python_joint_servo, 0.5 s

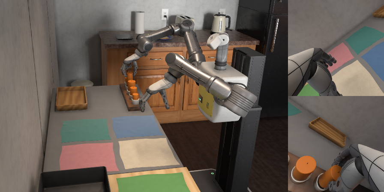R joints 25 125 -32 113 -76 40 -154, 481 -474 140, 0 0 -100, 99 -14 0, 37, tips 14 23 134, 26 74 135, 7 76 135, -11 46 60. L joints 91 89 -57 122 -91 83 -124, 493 259 224, 0 0 -100, -100 0 0, 104, tips 9 10 133, 25 -112 135, 7 -113 135, -11 -113 131. Torso joints 534. Base. Camera 862 1627 853, -21 -90 -38, -98 22 3
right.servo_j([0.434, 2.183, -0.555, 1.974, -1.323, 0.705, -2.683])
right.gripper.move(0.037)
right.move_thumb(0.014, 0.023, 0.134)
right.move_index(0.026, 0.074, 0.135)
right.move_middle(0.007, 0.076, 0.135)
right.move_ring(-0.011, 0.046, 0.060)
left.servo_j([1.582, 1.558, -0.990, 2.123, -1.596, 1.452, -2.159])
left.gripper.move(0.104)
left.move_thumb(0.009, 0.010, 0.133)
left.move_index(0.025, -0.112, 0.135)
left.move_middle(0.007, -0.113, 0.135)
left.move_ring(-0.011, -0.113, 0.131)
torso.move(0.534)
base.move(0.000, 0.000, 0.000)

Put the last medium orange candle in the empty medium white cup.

right.servo_j([0.422, 2.171, -0.552, 1.972, -1.341, 0.700, -2.673])
right.gripper.move(0.022)
right.move_thumb(0.014, 0.042, 0.130)
right.move_index(0.025, 0.066, 0.134)
right.move_middle(0.006, 0.068, 0.133)
right.move_ring(-0.011, 0.045, 0.060)
